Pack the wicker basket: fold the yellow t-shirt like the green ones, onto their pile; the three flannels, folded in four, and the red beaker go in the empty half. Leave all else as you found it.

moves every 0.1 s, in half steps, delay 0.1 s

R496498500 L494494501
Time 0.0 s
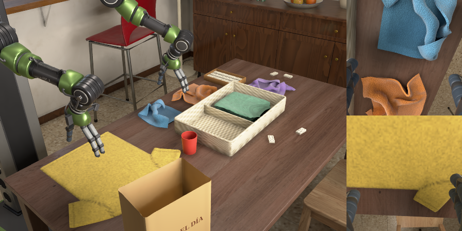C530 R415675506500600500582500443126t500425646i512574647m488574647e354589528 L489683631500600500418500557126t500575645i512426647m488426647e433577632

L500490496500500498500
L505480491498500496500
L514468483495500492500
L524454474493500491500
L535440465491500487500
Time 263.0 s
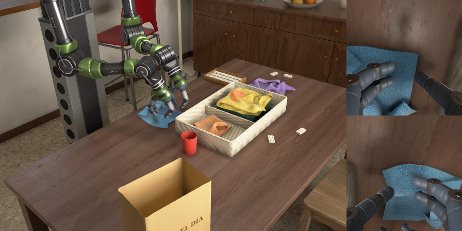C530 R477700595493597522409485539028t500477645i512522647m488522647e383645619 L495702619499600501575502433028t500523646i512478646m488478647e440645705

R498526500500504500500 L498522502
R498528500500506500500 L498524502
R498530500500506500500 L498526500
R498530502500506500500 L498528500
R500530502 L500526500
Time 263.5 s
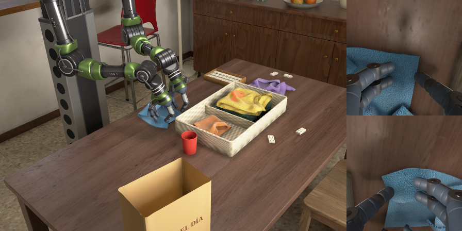C530 R477705595494597522411485542028t500477645i512522647m488522647e383645619 L495707619499600501575502433028t500523646i512478646m488478647e441645705

R500526502 L500524502
R500522500 L500518502
R498514500 L498514500
R498508500
hold
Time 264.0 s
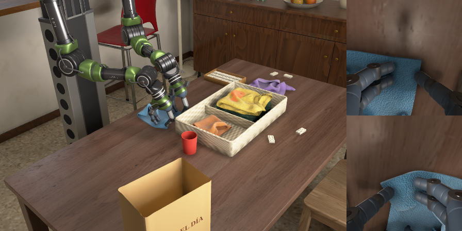C530 R477710595494597522411484543028t500477645i512522647m488522647e383645619 L495711619499600501575502433028t500523645i512478646m488478647e441645705

hold
hold
L498504502t500495500i500504500m500505500
hold
Lt500495500m500505500
Lt500495500i500504500m500505500
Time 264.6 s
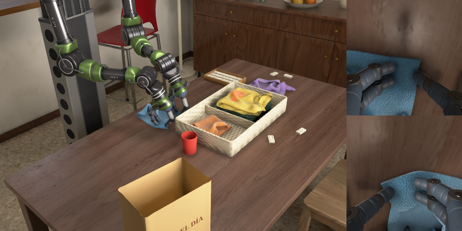C530 R477710595494597522411485543027t500477645i512522647m488522647e383645619 L495711618499600501575502433023t500520645i512480646m488481647e441645705

Rt500499501 Lt500495500m500505500
Lt500495500i500504501m500505500
Lt500495500i500504501m500505500
Lt500495500i500504501m500506500
Lt500494500i500505500m500506500
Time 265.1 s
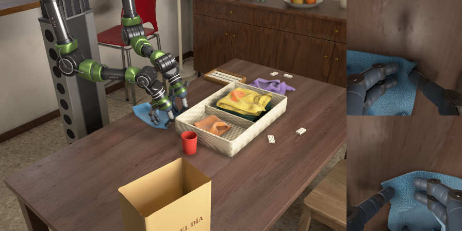C530 R477710595494597522411485543027t500477646i512522647m488522647e383645618 L495711619499600501575502433012t500514646i512484647m488484647e441645705

Lt500494500i500506500m500506500
Lt500494500i500506500m500507500
Rt500498500 Lt500494499i500506499m500507499
Lt500498499i500504499m500508499
Lt500486493i500511496m500511495
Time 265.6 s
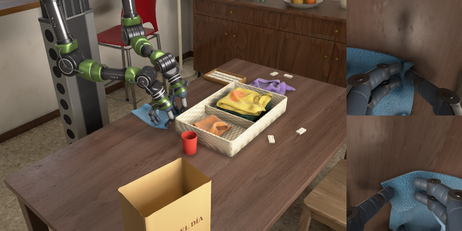C530 R477710595494597522411485543028t500477645i512522647m488522647e383645618 L495711618499600501575501433002t500508647i512489647m488490648e441645705

Lt500476486i500519491m500519490
Lt500468478i500526486m500525485
Lm500523487
Lt500469479i500525487
Lt500469480
Rt500498501
hold
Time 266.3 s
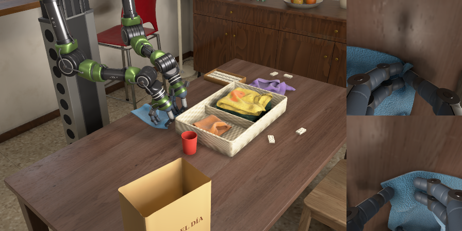C530 R477710595494597522411485543028t500477646i512522647m488522647e383645619 L495711618499600501575501433000t500507645i512490646m488495646e441645705

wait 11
R498502500500500502500 L501502506
R500502500500502504500 L503500508
R500500500503504508500 L507496513500498498500
R500500502503506510500 L512492517
R500500502503508512500 L516490521
R500500504501510512500 L518490522500498498500m500519489
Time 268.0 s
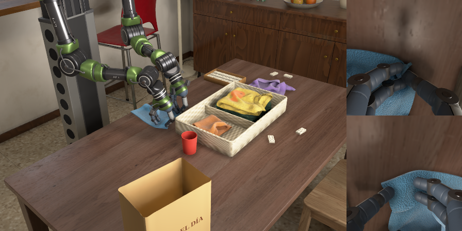C530 R477710595491597524413480546028t500477646i512522647m488522647e386645618 L497710621499600500575501434000t500504644i512490646m488500643e440645706

R500500504499514510500 L520490522498496498500t500473481
R500502504497516508500 L522490522
R498502504494518505500 L522492522500496500500
R499502506492520505500 L524494524500496500500
R499502506492520503500 L524496524500496500500
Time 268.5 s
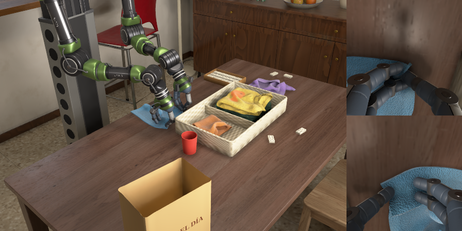C530 R478710595488597523419477554028t500477646i512522647m488522647e388644617 L501709624500600500577500436000t500504644i512490646m488500643e440646707

R499502506492520503500t500497500 L524498522500496500500m500515491
R499502506490520503500 L524498522500496500500
R499502506490520503500 L524498520500496498500
R499502506488520503500 L524498522500496498500
R500502504488518503500t500498501 L522500520
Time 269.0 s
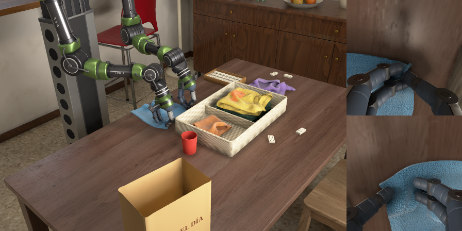C530 R478710596490598519428480566029t500476645i512522647m488522647e387645618 L507709629500600500578500438000t500504644i512490646m488500643e440646708

R500502504488518503500 L520500518500496500500
R500502504490516501500t500499501 L518500516
R498504504492514501500 L513500513
R498504504494510501500 L511500509
hold
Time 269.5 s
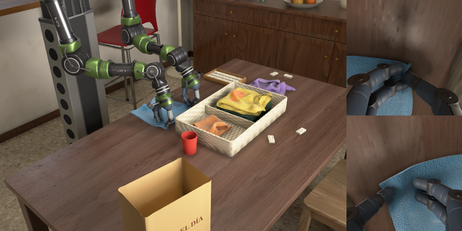C530 R478710597490599513436484575028t500477646i512522647m488522647e388645619 L510709632500600500580500440000t500504644i512490646m488500643e440646708

hold
hold
R496502500
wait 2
R494504503493496495500 L498498500500498500500
R494506503487492489500 L496498496
R492508503483492486500 L493498495
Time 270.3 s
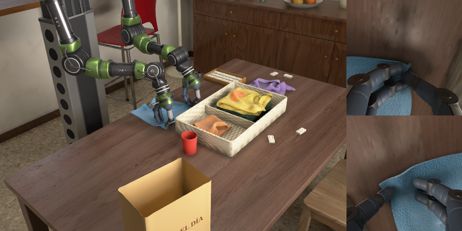C530 R478710597491599511437486576028t500477646i512522647m488522647e388645619 L511709632500600500580500440000t500504644i512490646m488500643e440646708

R494508503485492485500 L493498493
hold
hold
R498504500498500498500 L498500500
hold
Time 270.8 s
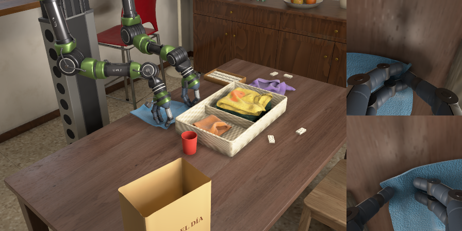C530 R478711597499600502433498574028t500477646i512522647m488522647e382645621 L510709631500600500580500440000t500504644i512490646m488500643e441646708

hold
hold
Rt500505500i500495500m500495500
hold
R496504500t500505500i500495500m500495500
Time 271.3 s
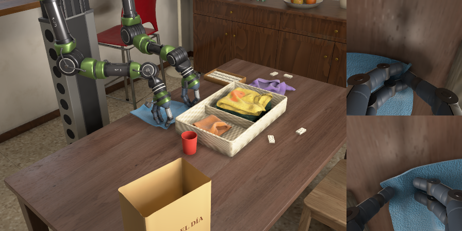C530 R478711597499600501433499574025t500479646i512520647m488520647e382645621 L510709631500600500580500440000t500504644i512490646m488500643e441646708

Rt500505500i500495500m500495500
Rt500505500i500495500m500495500
Rt500505500i500495500m500495500
Rt500505500i500495500m500495500
Rt500505500i500494500m500495500
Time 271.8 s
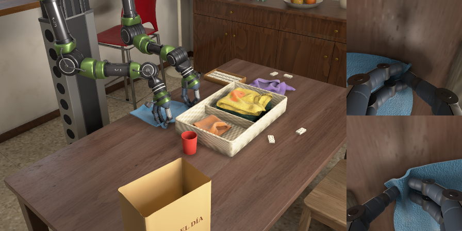C530 R478711597499600501433499574011t500486646i512514647m488514647e382645621 L510709631500600500580500440000t500504644i512490646m488500643e441646708

Rt500505500i500495500m500495500
Rt500505500i500494500m500495500
Rt500506500i500493500m500494500
Rt500501499i500493499m500493499
Ri500498499m500493499
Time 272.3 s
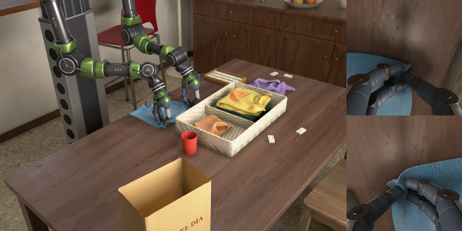C530 R478711597499600501433499574003t500490647i512510648m488509648e382645621 L510709631500600500580500440000t500504644i512490646m488500643e441646708

Rt500504498i500496498m500497498
Rt500516494i500488495m500489495
Rt500526486i500479490m500481490
Rt500533480i500473486m500474486
hold
Ri500474486
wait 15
R496496500 L498494500
R496486500500498500500 L496486502
R496470502 L496474502
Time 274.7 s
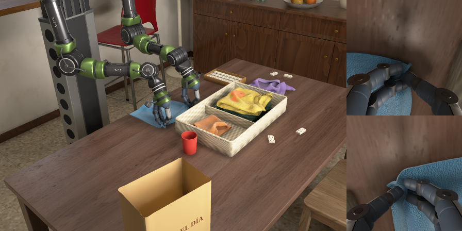C530 R478711597499600501433499574000t500491646i512508647m488508647e382645621 L510709631500600500580500440000t500504644i512490646m488500643e441646708

R496454502498498498500t500531480 L494464505
R496438502498498498500 L494452505
R496430502498498498500m500475486 L494442505
R496424502 L496434502
R498424500 L496430502
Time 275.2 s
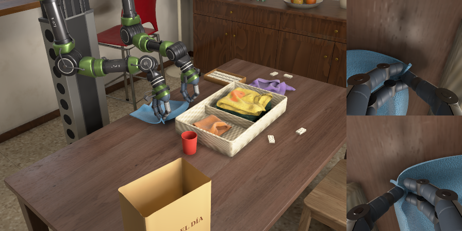C530 R478702597500600500432500573000t500491645i512508647m488507647e380645621 L510701632500600500580500440000t500504644i512490646m488500643e440646709

R498424500 L498428502
R498424500 L498424502
R498422500 L498424502
R498422500 L498422502
R500424498 L500424502
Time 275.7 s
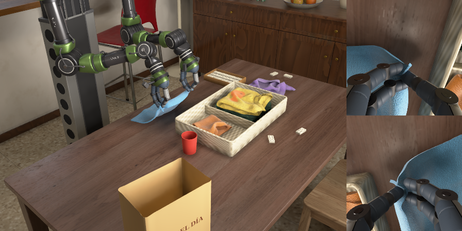C530 R477687597500600500431500573000t500491645i512508647m488507647e381645621 L509687632500600500580500440000t500504644i512490646m488500643e440646708

R500424498 L500424500
R503426494 L504426496
R509426491 L507426491
R515426487 L513428487
R519428484 L519428484
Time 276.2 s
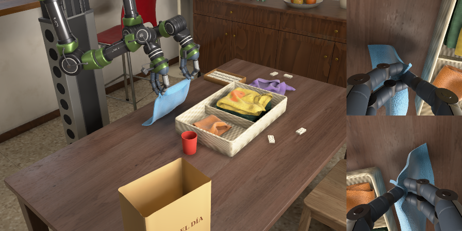C530 R478671596500600500431500573000t500491645i512508647m488507647e385645620 L510671632500600500580500440000t500504644i512490646m488500643e443645704

R519432484 L520434482
R519440484 L518440482
R515454487 L515452487
R511464489 L509464491
L506476495
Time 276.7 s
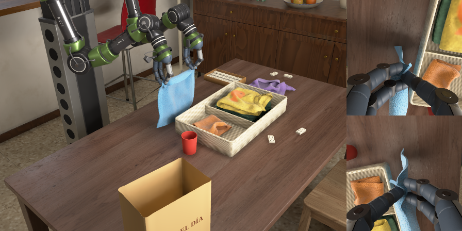C530 R482658593500600500431500573000t500491645i512508647m488507647e395643619 L514659628500600500580500440000t500504644i512490646m488500643e450643697

R502488498
hold
hold
L498500500
hold
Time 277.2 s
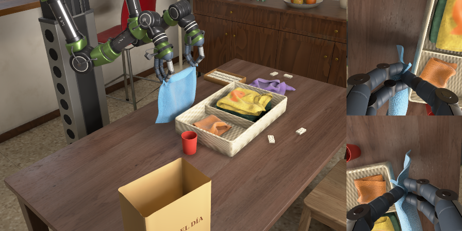C530 R483656592500600500431500573000t500491645i512508647m488507647e397643618 L515656628500600500580500440000t500504644i512490646m488500643e452643695

hold
hold
hold
R498500502
hold
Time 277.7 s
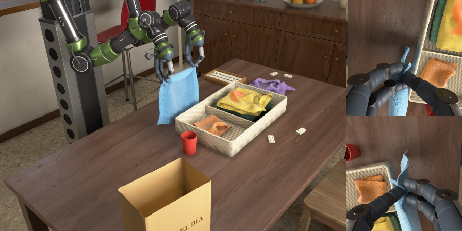C530 R483656592500600500431500573000t500491645i512508647m488507647e397643618 L515656628500600500580500440000t500504644i512490646m488500643e452643695

hold
hold
hold
hold
hold
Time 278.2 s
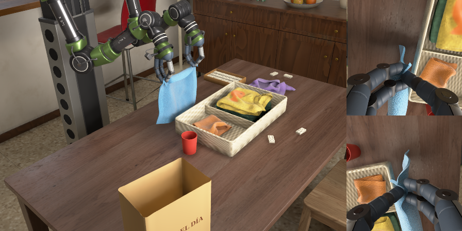C530 R483656592500600500431500573000t500491645i512508647m488507647e397643618 L515656628500600500580500440000t500504644i512490646m488500643e452643695

hold
hold
hold
hold
hold
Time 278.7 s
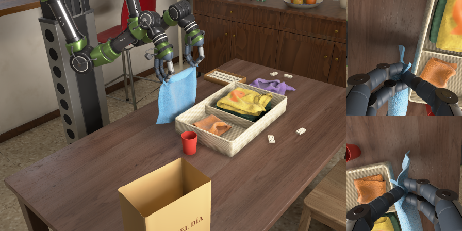C530 R483656592500600500431500573000t500491645i512508647m488507647e397643618 L515656628500600500580500440000t500504644i512490646m488500643e452643695

hold
hold
hold
hold
hold
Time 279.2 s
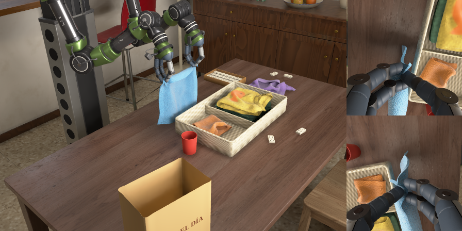C530 R483656592500600500431500573000t500491645i512508647m488507647e397643618 L515656628500600500580500440000t500504644i512490646m488500643e452643695

hold
hold
hold
hold
hold
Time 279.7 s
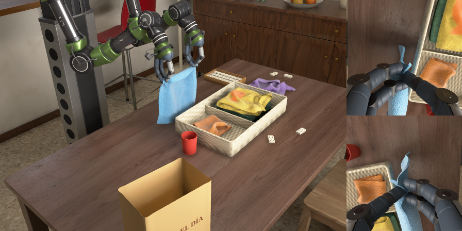C530 R483656592500600500431500573000t500491645i512508647m488507647e397643618 L515656628500600500580500440000t500504644i512490646m488500643e452643695

hold
hold
hold
hold
hold
